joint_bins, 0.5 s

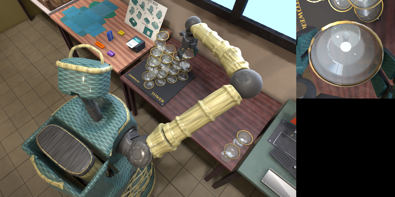R joints 126 30 61 97 121 79 1, 749 -82 357, -1 1 -100, 81 -58 -1, 91. Torso joints 568. Base. Camera -116 -419 1279, 42 33 -85, 57 -82 -3

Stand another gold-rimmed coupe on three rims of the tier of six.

129 90 140 111 144 129 155 184 128 128 128 128
